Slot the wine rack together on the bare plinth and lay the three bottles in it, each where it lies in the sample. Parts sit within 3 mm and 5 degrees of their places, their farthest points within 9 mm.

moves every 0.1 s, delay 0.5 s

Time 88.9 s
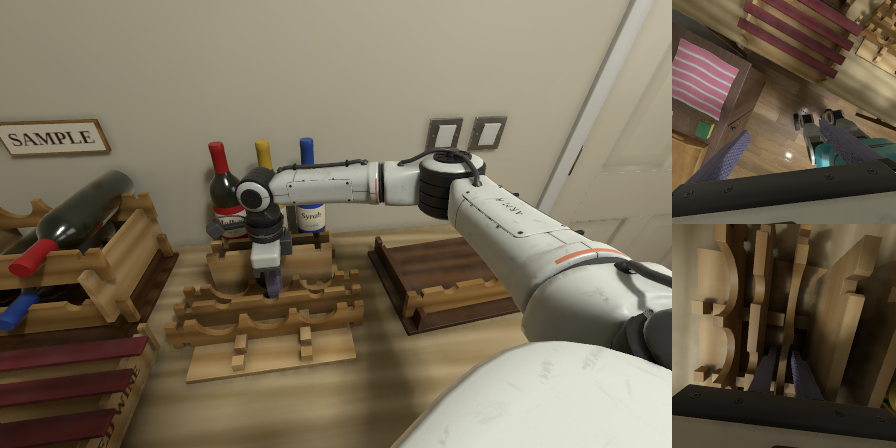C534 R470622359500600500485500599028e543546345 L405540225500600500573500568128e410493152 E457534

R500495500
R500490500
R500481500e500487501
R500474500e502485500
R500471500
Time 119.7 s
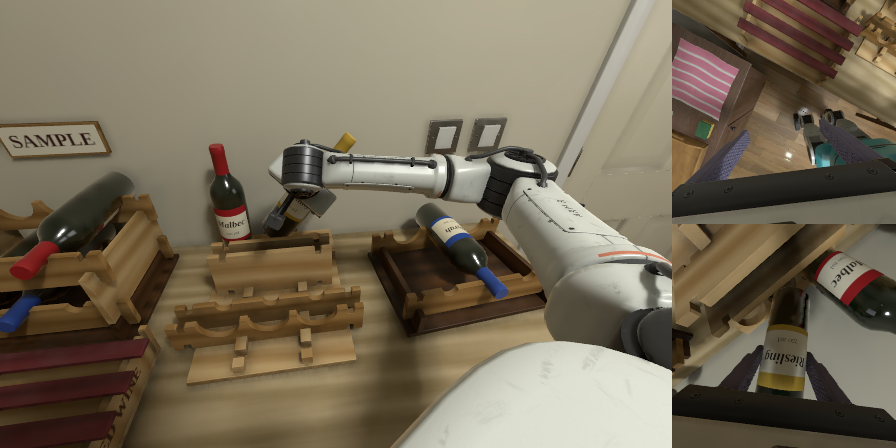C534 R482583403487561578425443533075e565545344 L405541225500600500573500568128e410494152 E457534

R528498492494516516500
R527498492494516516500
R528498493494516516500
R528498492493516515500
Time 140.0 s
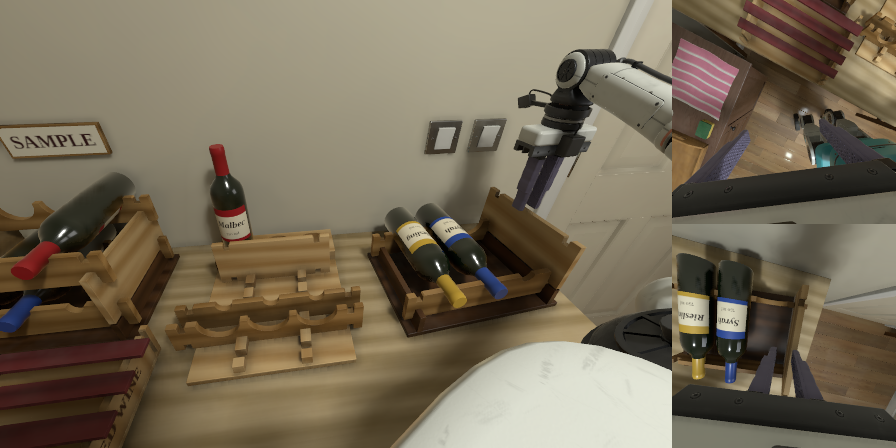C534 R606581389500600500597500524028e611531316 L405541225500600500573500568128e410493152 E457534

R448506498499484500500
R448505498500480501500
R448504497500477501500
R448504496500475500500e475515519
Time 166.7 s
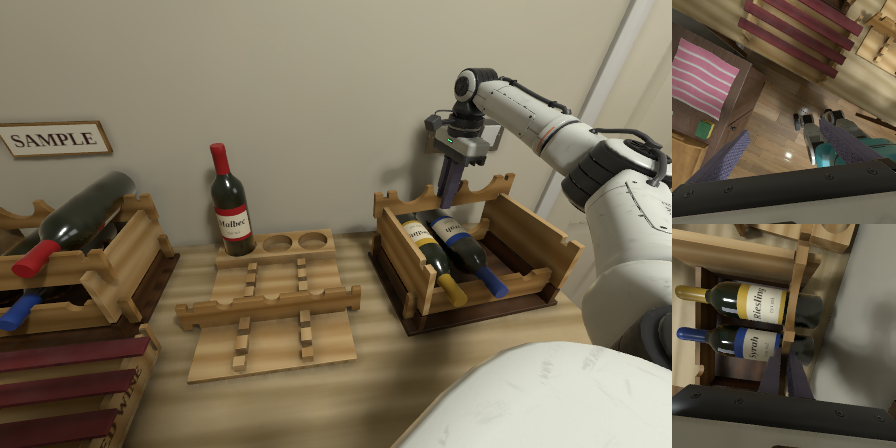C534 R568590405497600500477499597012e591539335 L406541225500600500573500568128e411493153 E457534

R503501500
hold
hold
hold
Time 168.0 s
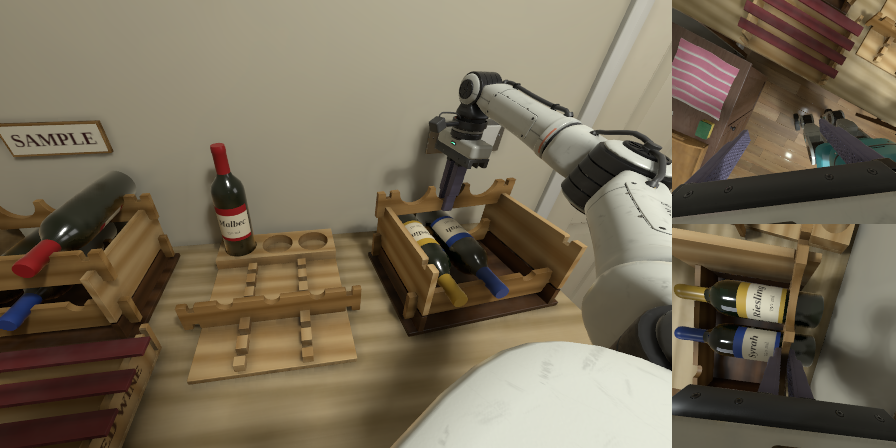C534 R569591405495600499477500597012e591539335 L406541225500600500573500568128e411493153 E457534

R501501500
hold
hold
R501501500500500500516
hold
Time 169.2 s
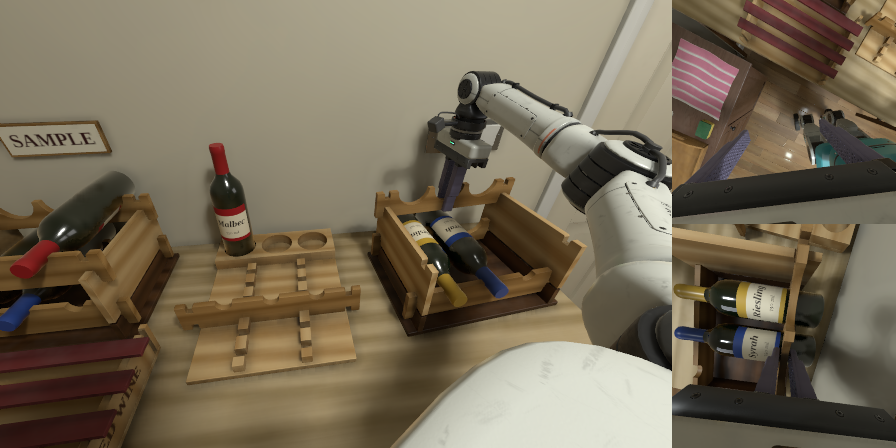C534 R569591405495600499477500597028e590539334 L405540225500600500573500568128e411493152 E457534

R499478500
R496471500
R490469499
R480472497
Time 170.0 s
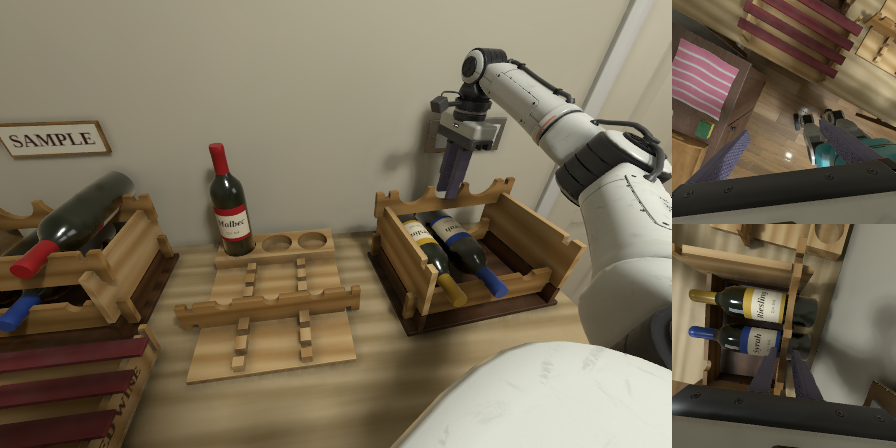C534 R568580405495600499477500597028e588537336 L405540225500600500573500568128e410493152 E457534

R454497480500502499500e493498503
R454500477500503499500e494499502
R454501475500503499500
R455503475
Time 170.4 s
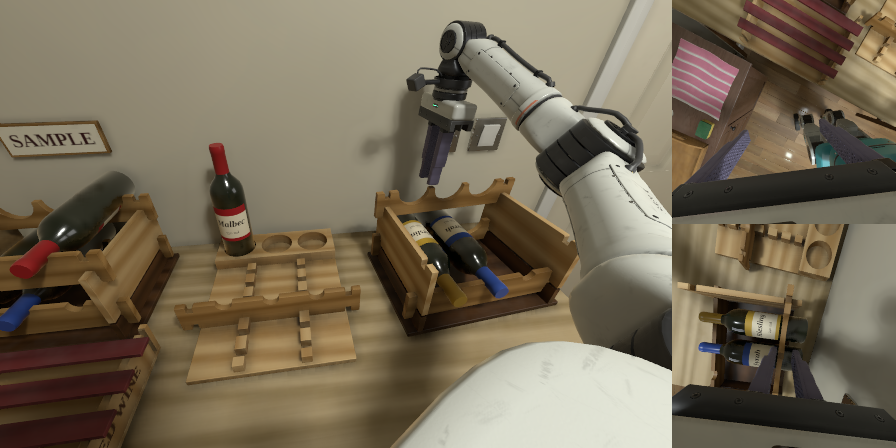C534 R553571402496600499478500598028e582534339 L405540225500600500573500568128e411493152 E457534

R456505475499502499500e486498504
R458510473e487498504
R460516473500501500500e490502503
R463521472
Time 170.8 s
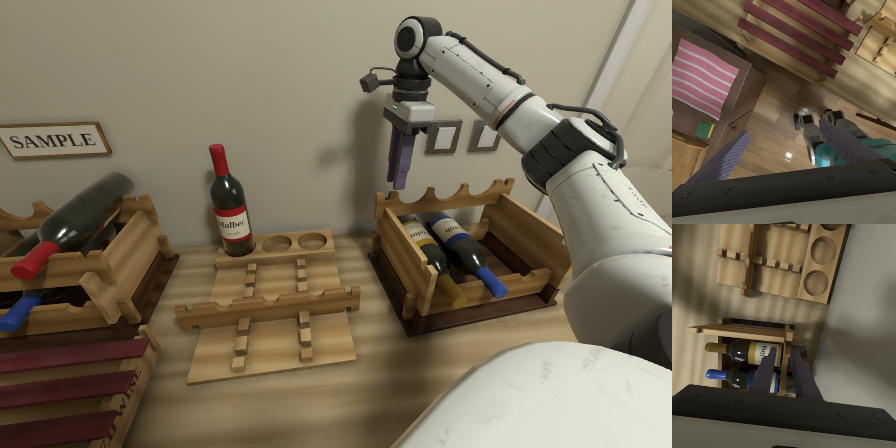C534 R532570393498600500481499598028e578534340 L405541225500600500573500568128e410493152 E457534

R464524472
R463525472
R464525472
R464524472500501500500
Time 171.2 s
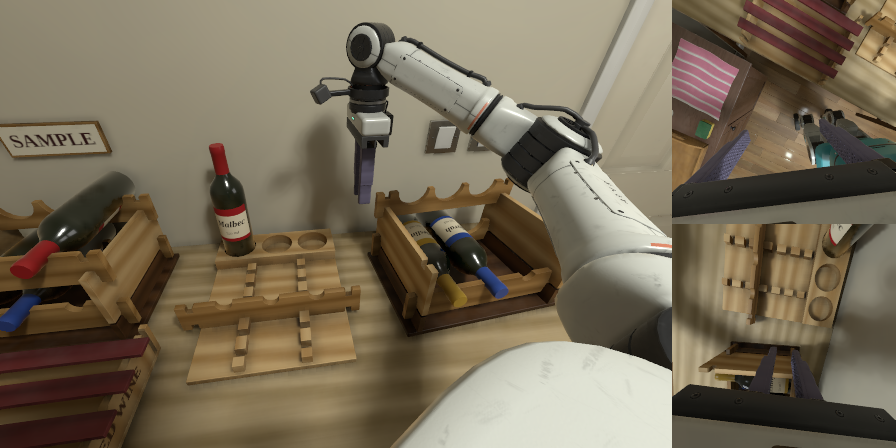C534 R514573382500600500484500599028e572534342 L406541225500600500573500568128e411493152 E457534

R464525472
R463525473e476507503
R464525473e473505502
R468523475
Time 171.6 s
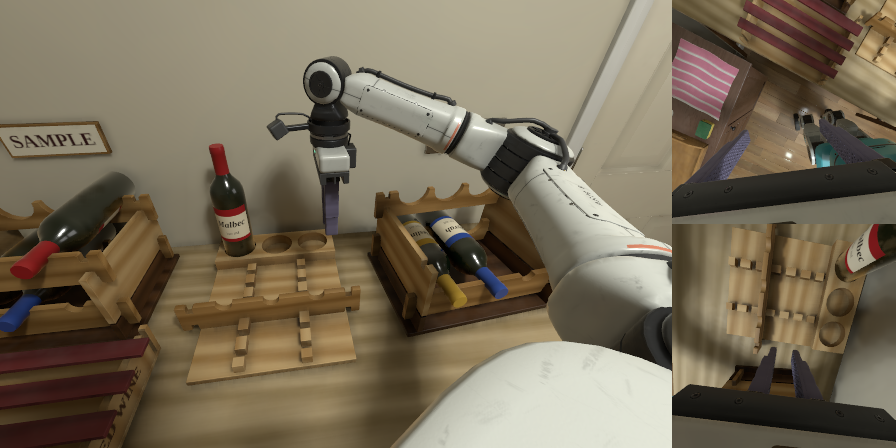C534 R497584369500600500484500599028e566537344 L405541225500600500573500568128e410493152 E457534

R473522479
R481517485
R489512491
R495506496
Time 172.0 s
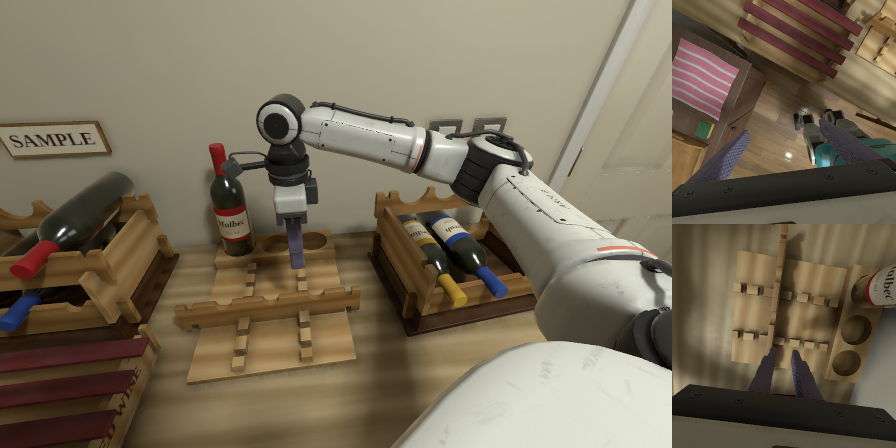C534 R482595357500600501485499599028e556541345 L405540225500600500573500568128e410493152 E457534

R498502499
hold
R500500500
hold
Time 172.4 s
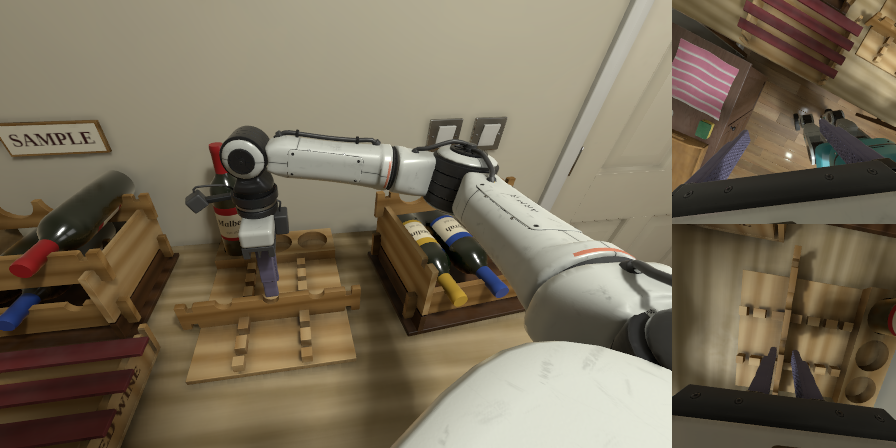C534 R471603349500600501485499599028e546544345 L406540225500600500573500568128e411493152 E457534

R500502500
R500505500
R500512500
R500519500
R500523500
R500526500
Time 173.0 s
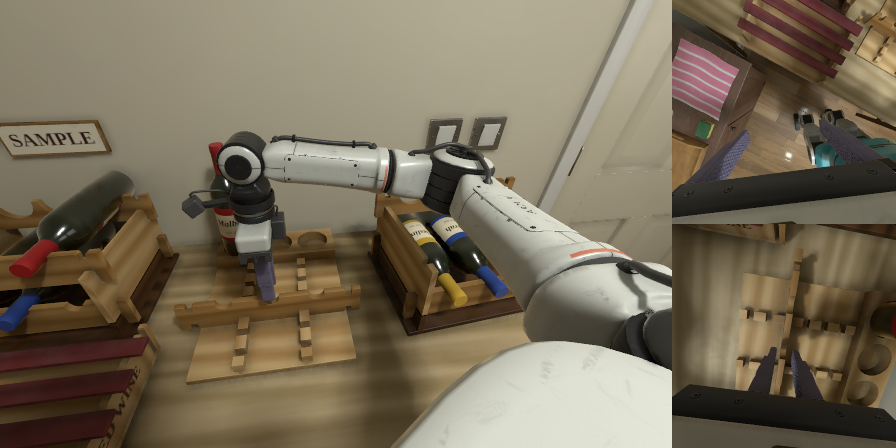C534 R470604348500600501485499599028e545545345 L405540225500600500573500568128e411493152 E457534

R500525500
R500522500
R500516501
R500510500
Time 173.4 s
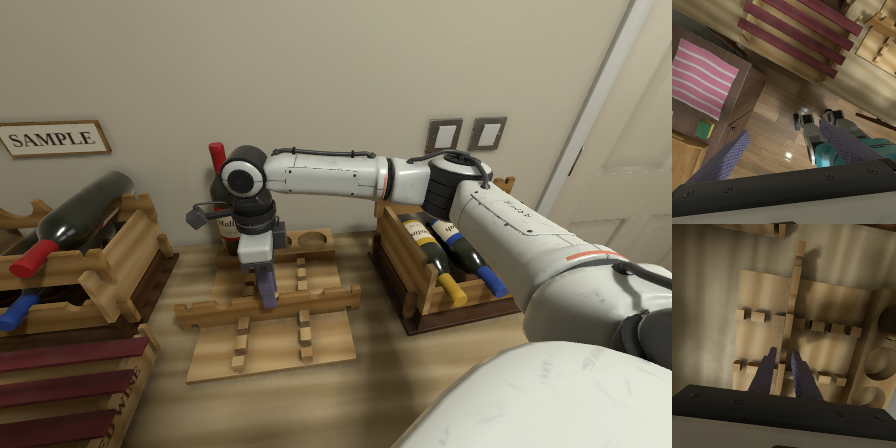C534 R470610348500600500485500599028e545547345 L405540225500600500573500568128e411493152 E457534

R500505500
hold
hold
R500500500500500500472
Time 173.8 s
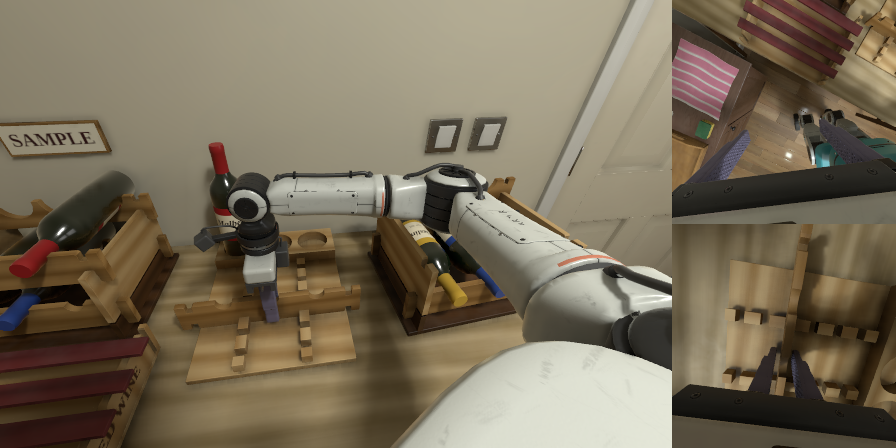C534 R470621348500600500485500599028e545552345 L405540225500600500573500568128e411493152 E457534

hold
hold
hold
hold
hold
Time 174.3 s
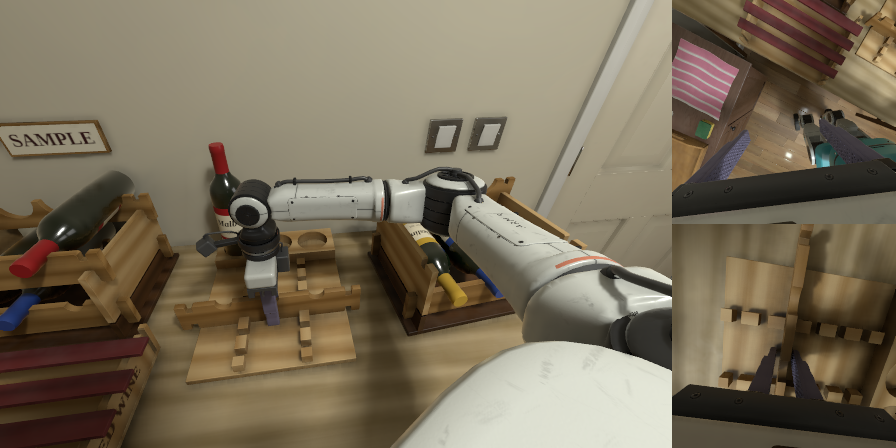C534 R470623348500600500485500599028e545553344 L405540225500600500573500568128e411493152 E457534

R500495500
R500490500
R500481500
R500474500
R499469500e499483502
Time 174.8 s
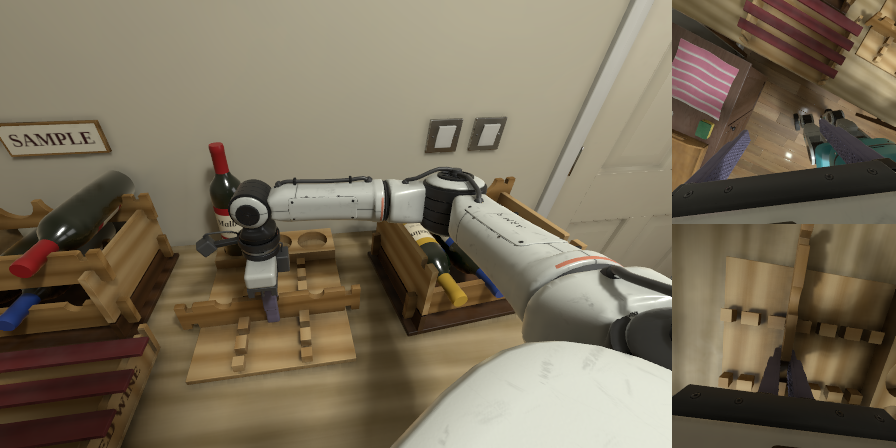C534 R470623348500600500485500599012e545553344 L405540225500600500573500568128e411493152 E457534

R500468500
R500468500
R500472499
R500480499
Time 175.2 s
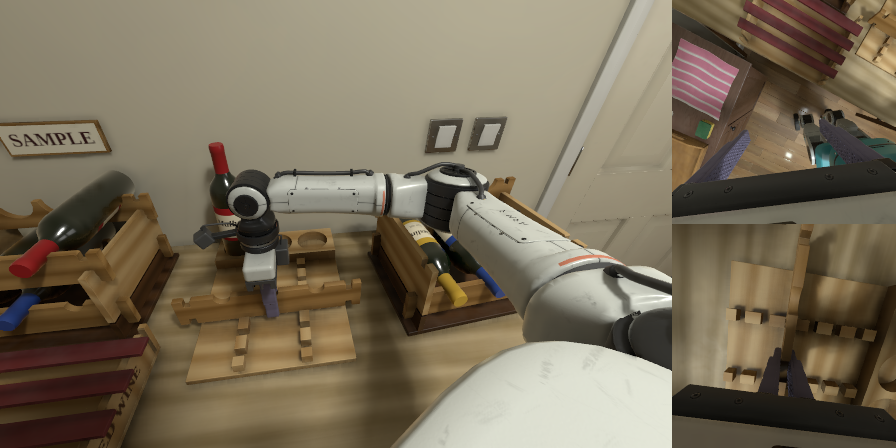C534 R470617348500600500485500599012e545551345 L405540225500600500573500568128e411493152 E457534

R500487500
R500494500
hold
hold
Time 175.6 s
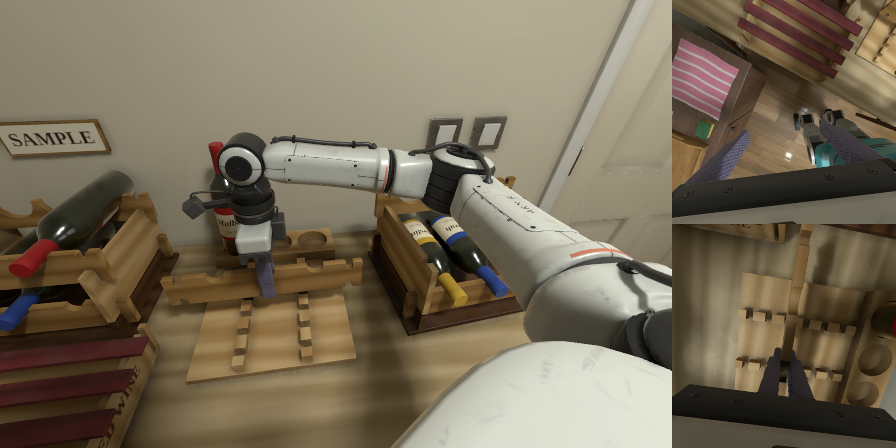C534 R470603348500600501485499599012e545545345 L405540225500600500573500568128e411493152 E457534

hold
hold
hold
R500500500
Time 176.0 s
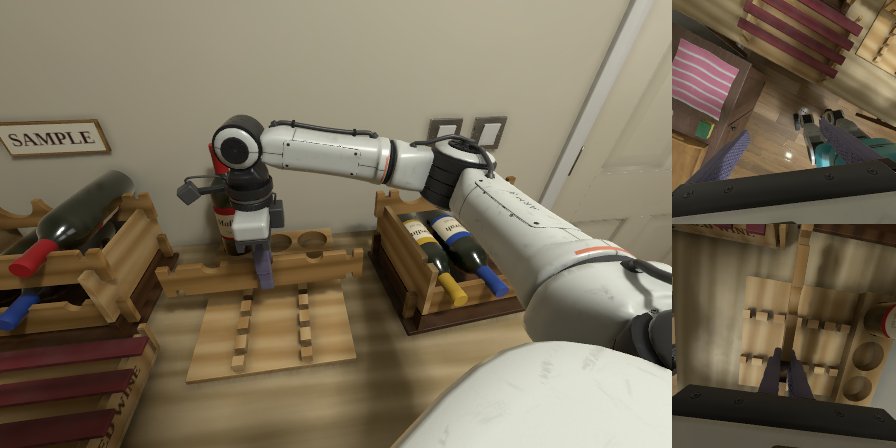C534 R470599348500600500485500599012e545542345 L405540225500600500573500568128e411493152 E457534

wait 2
R503496501
R508490502
R515480504
R522472505
R528466506
R533463507e527483498
R538468507e533479496
R542477506e537486494
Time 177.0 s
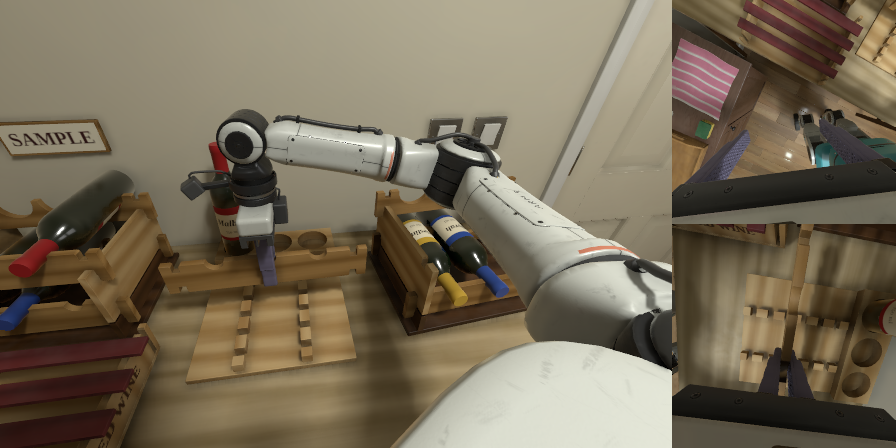C534 R473596349500600500485500599012e546542345 L405540225500600500573500568128e411493152 E457534

R546487506499499499500
R549496507499498499500
R551499507
R553501506500498500500
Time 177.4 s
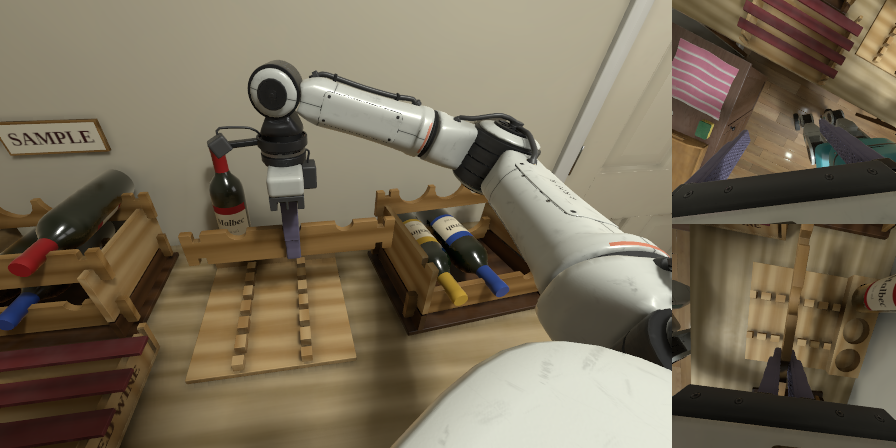C534 R486581352499600501485499599012e556536345 L405540225500600500573500568128e411493152 E457534

R553501506
R553502506500498499500
R553502506
R552502506500499499500
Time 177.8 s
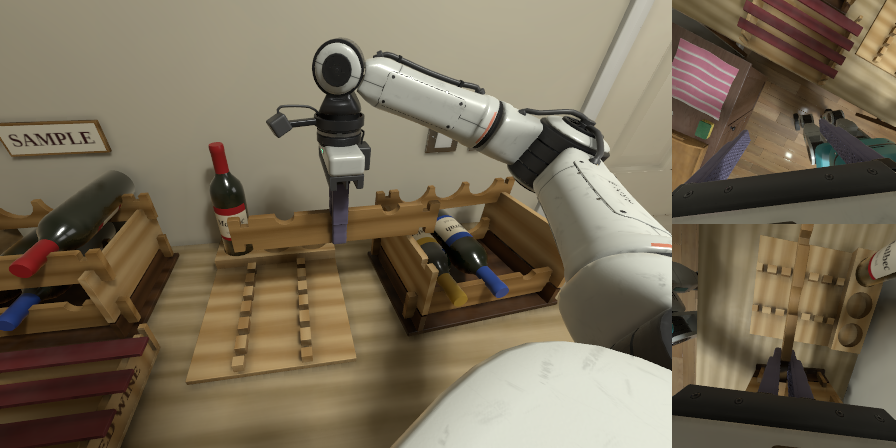C534 R506577355500600500483500599012e574534342 L405540225500600500573500568128e411493152 E457534

R552501505500499500500
R553500503500498500500
R553499501
R552498498
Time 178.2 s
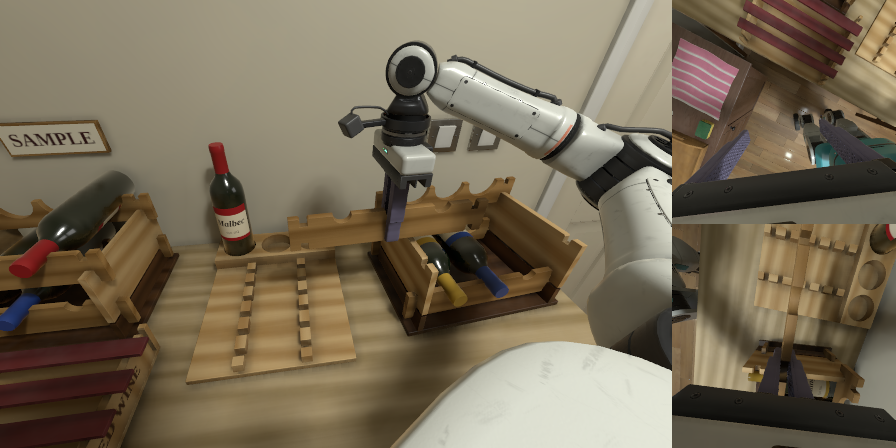C534 R530578357500600500480500598012e593537333 L405540225500600500573500568128e411493152 E457534

R550497495500500499500e521500468
R547498493e520492466 Le500498500
R539500494e517488468
R528503495e511488476
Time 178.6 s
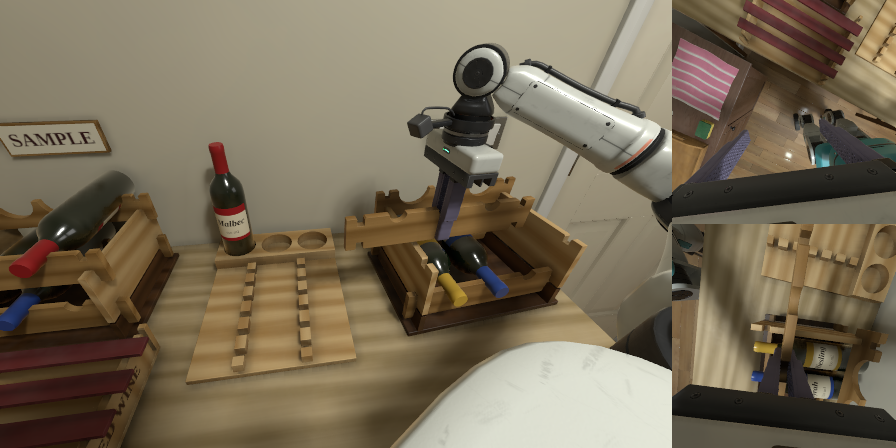C534 R550578359499600500478500597012e608539320 L405540225500600500573500568128e411493152 E457534

R515504498e506492486
R506504499e503493492
R502503500e501497497
hold
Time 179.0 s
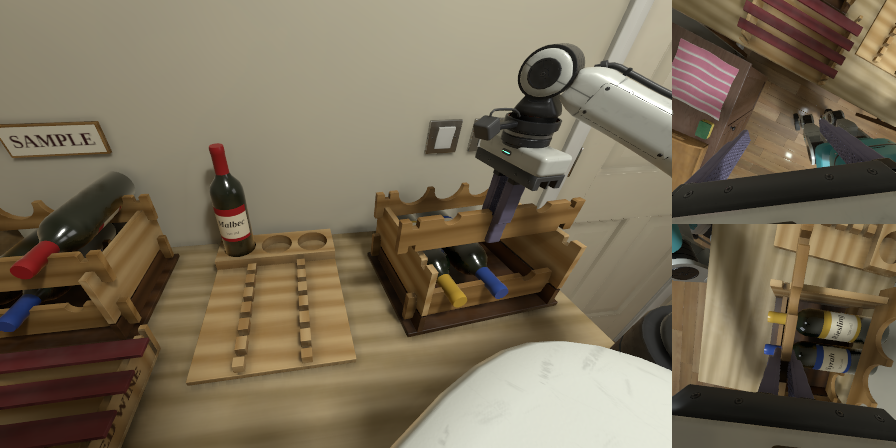C534 R574578357499600500477500597012e618539305 L405541225500600500573500568128e410493152 E457534

hold
hold
R499502500
R499504500e500496499
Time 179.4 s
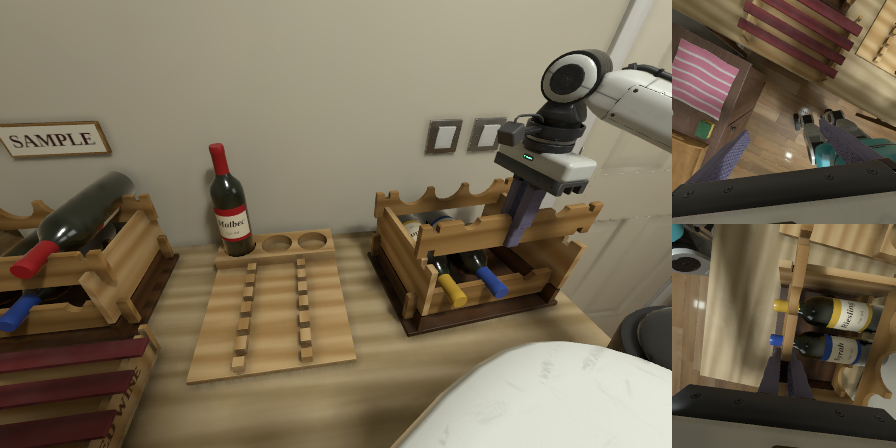C534 R580580356500600500477500597012e622535298 L405541225500600500573500568128e411493152 E457534

R500506499e500491497
R500508499499500500500e501492496
R500509500
R500508501
R501508500
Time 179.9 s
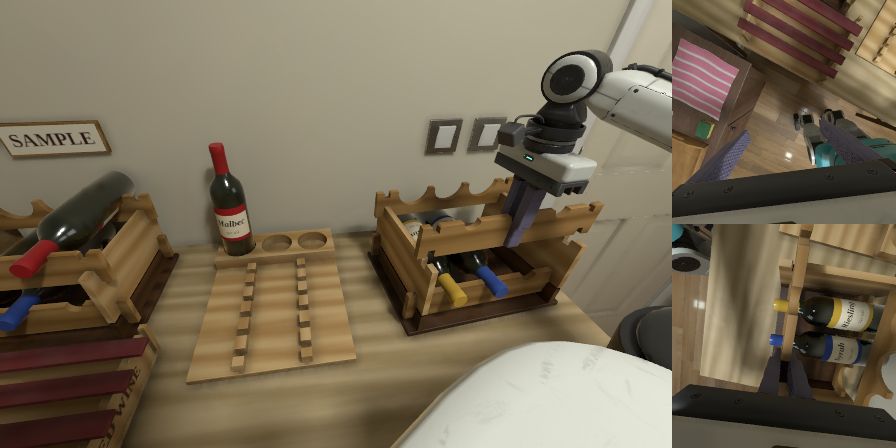C534 R580580356500600500477500597012e622534298 L405540225500600500573500568128e411493152 E457534

R500508499
R500507500
R500507500
R501507500
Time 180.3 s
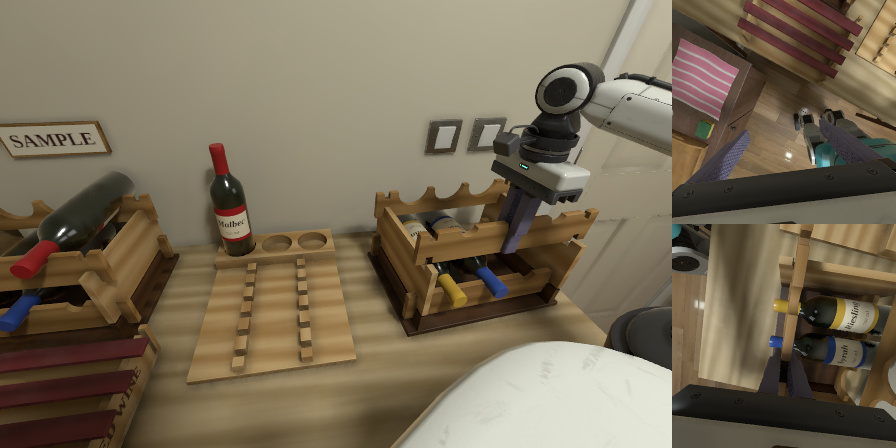C534 R580583356500600499477501597012e622532296 L405541225500600500573500568128e411493152 E457534

R500507500
R501510500
R502512500
R502516500
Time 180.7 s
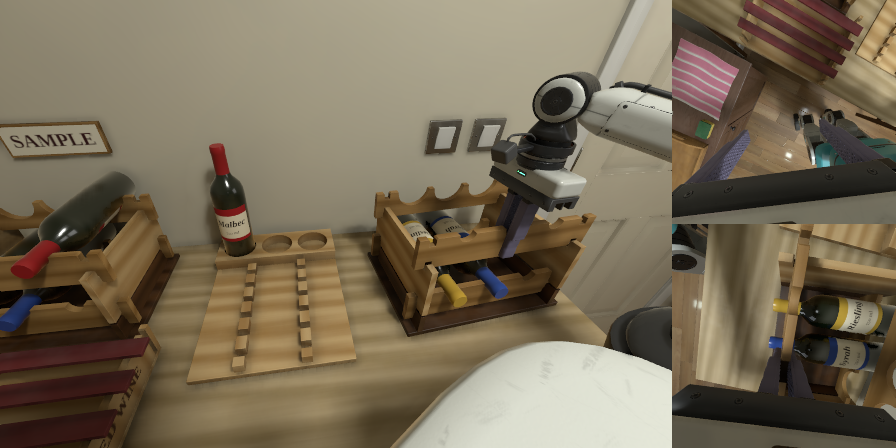C534 R580586356500600499477501597012e622532296 L405541225500600500573500568128e411493152 E457534

R500515500
R500511500500500498500
hold
R502504501
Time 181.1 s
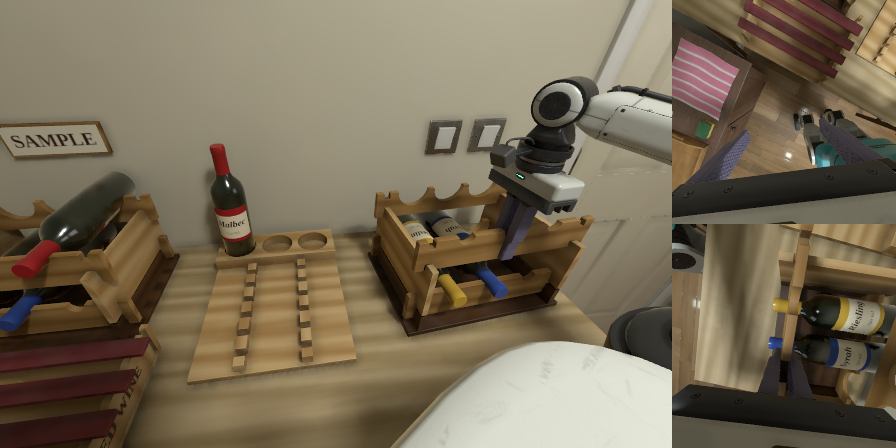C534 R580587357500600500477500597012e623532296 L406541225500600500573500568128e411493153 E457534

R502502501
hold
R502501501
hold
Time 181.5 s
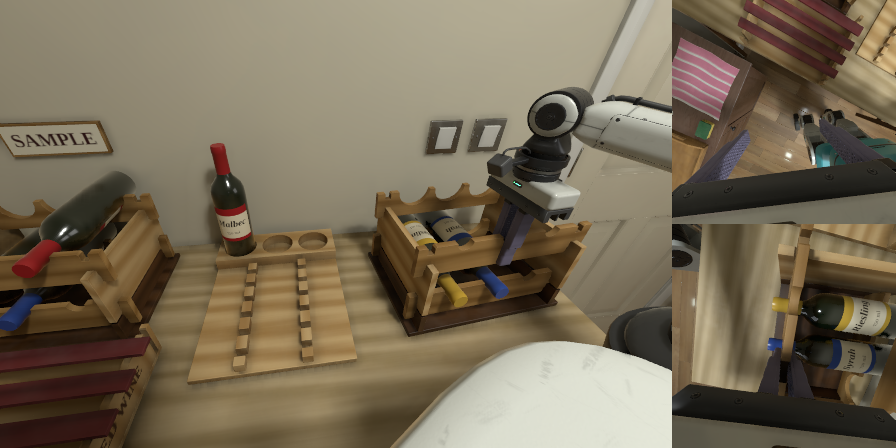C534 R581591357501600500477500597012e623532295 L406541225500600500573500568128e411493153 E457534

hold
R501500500500500500500
hold
hold
hold
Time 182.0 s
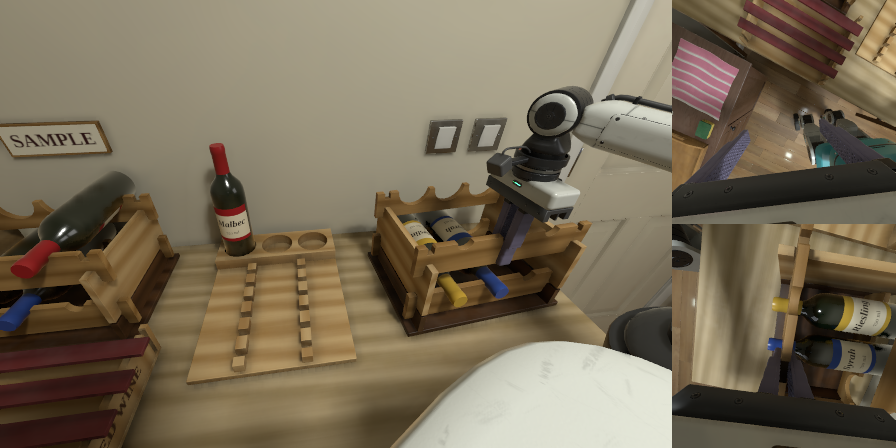C534 R580591356501600500477500597012e623532295 L406541225500600500573500568128e411493152 E457534

R500499500
hold
hold
hold
R500500500500500500516
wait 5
R500499500
R501496500
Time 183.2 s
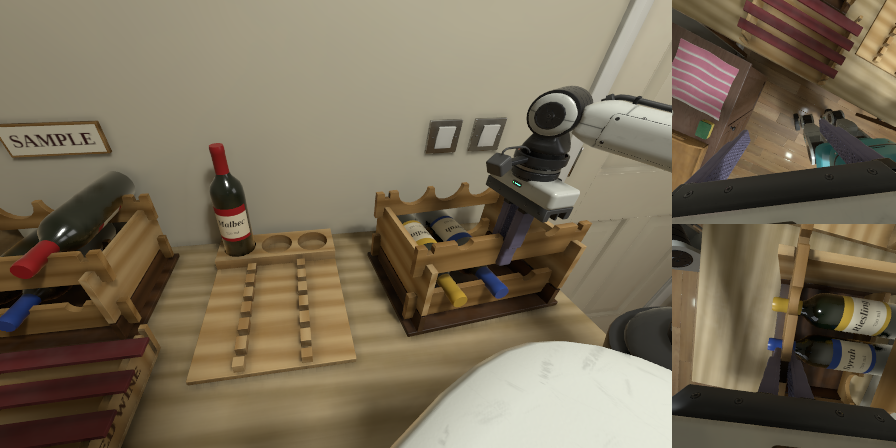C534 R580591356501600500477500597012e623532295 L405541225500600500573500568128e411493152 E457534

R501491500
R501481500
R498473500e498495504
R490473498e496488506
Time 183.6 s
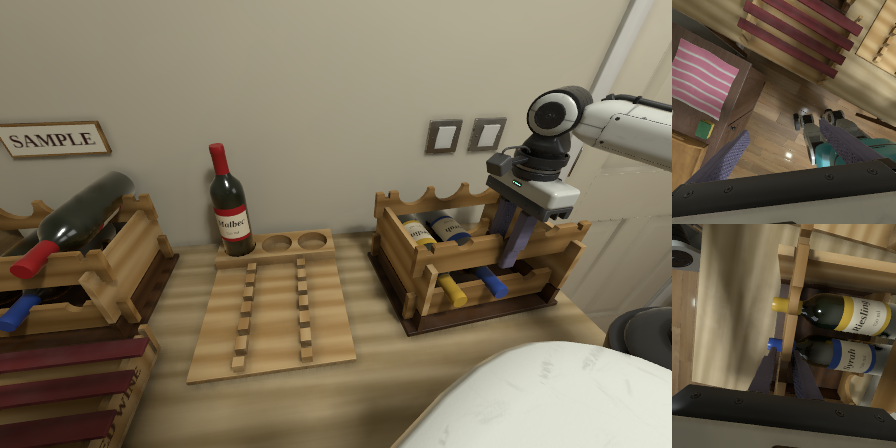C534 R580590356501600500477500597028e623532295 L405541225500600500573500568128e411493152 E457534

R481479496e494486509
R469491493499500500500e493494514
R459501491500499501540
R452506490502496501540
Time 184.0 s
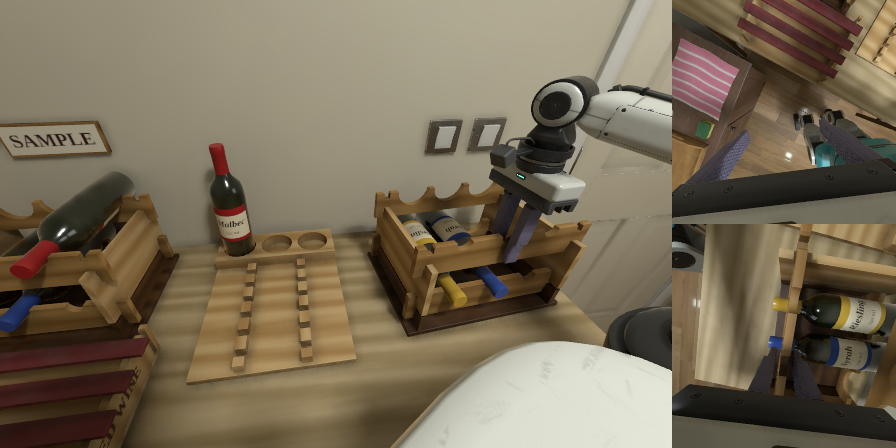C534 R581586356501600500477500597028e622531295 L405541225500600500573500568128e411493152 E457534

R449506490505493501540
R447502490508488501540
R447498491511484501534
R447495492514481500500
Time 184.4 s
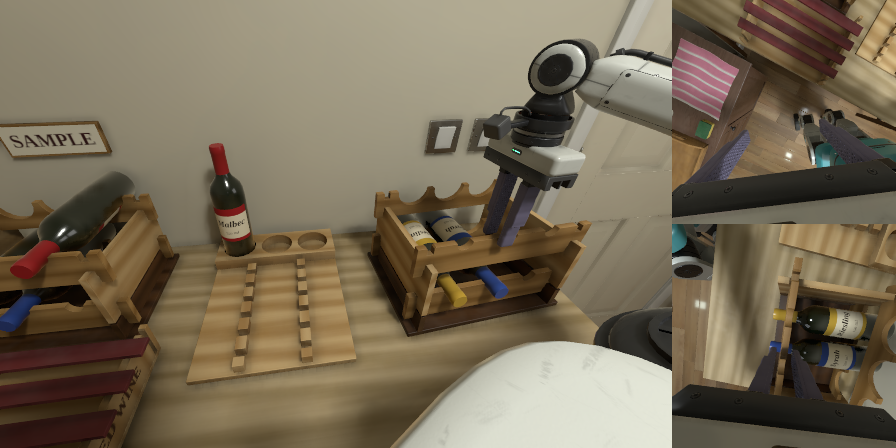C534 R572577355501600500477501597028e620527300 L405541225500600500573500568128e411493152 E457534

R447493492515479499500
R447492492516478497500
R447493493516479496500e444521545
R450493493514481496500e444505536
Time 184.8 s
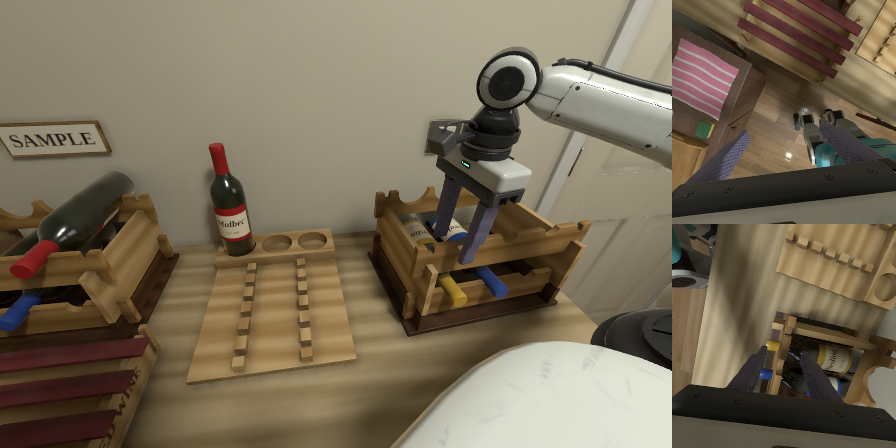C534 R550579350500600507466493594069e615531311 L405540225500600500573500568128e411493152 E457534

R454492493514483495500e449488527 Le499502500
R453492492515483494500e448476521 Le499501501
R449492492516482492500e442468517
R447492492516481490500e437467511
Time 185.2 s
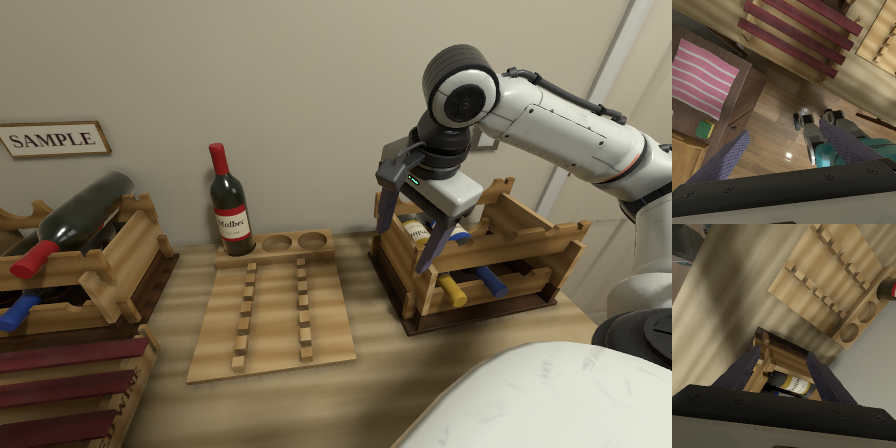C534 R527576346496596529439475575085e599541329 L405540225500600500573500568128e411493152 E457534

R447491492516482490500e437466503
R450494497515484490500e445463495
R454499505514486491500e456464489
R459505517512489492500e469470488
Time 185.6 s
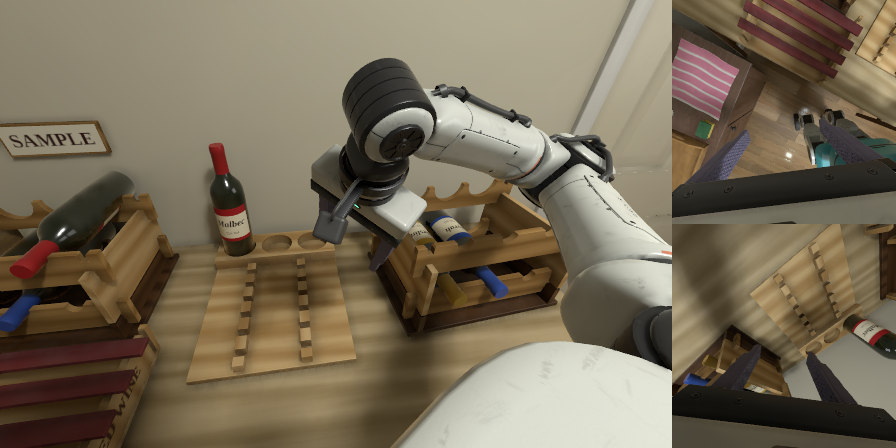C534 R506573343493587549420466549085e574537342 L405540225500600500573500568128e410493152 E457534

R463511529509491493500e480479490
R466515537507493494500e485494495
R468517541506494495500e487507500
R469519542506494495500e485513501
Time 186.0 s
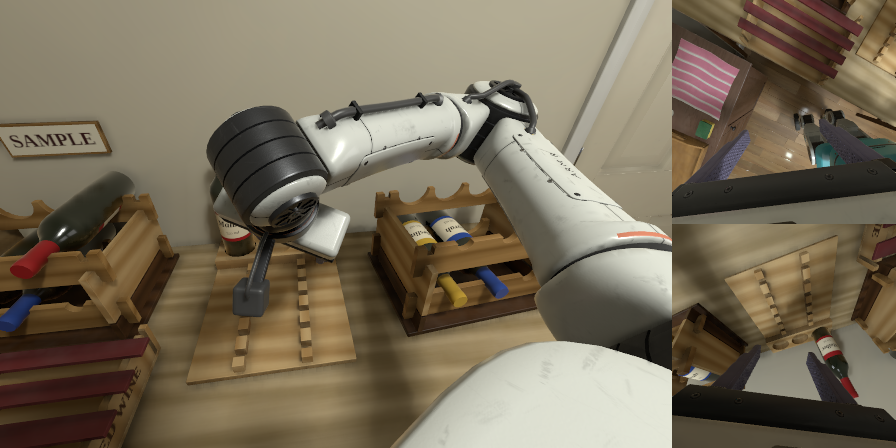C534 R483569340491574567406472518085e547522343 L406541225500600500573500568128e410493152 E457534

R469519542507494495500e485517502
R470519542507494494500e482520501
R470519542506495494500
R473518539505495495500
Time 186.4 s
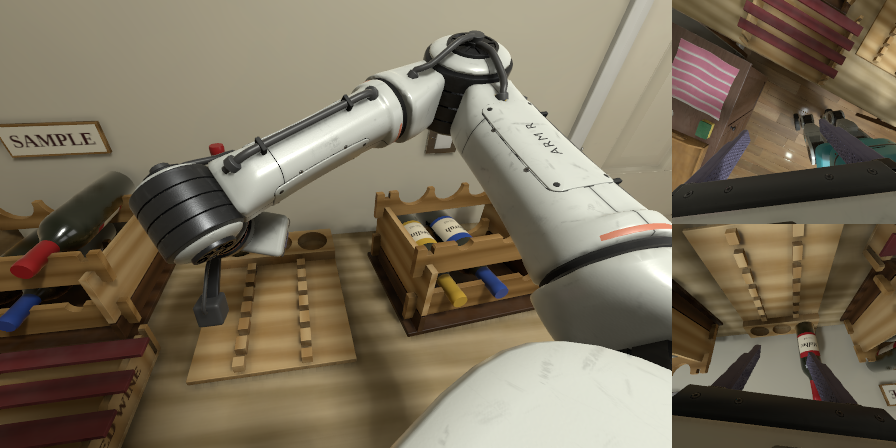C534 R466573352490563577402482501085e535513339 L405541225500600500573500568128e410493152 E457534

R478517534505496496500
R485514525503497498500
R491510515501498499500
R497506508
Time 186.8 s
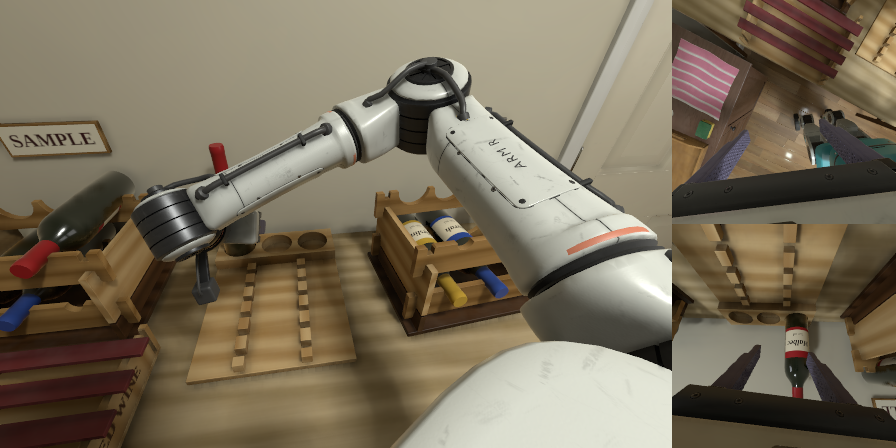C534 R452580370489556582401492492085e527519339 L405540225500600500573500568128e410493152 E457534

R500503503500500500500
hold
R500501500
hold
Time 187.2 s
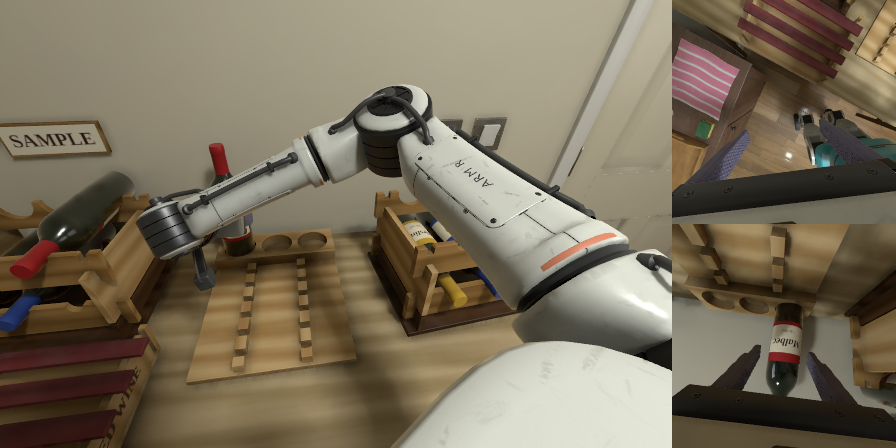C534 R442586384488550586401499486085e520525337 L406541225500600500573500568128e410493152 E457534

R500502502
R500504505
R500507511
R499509516
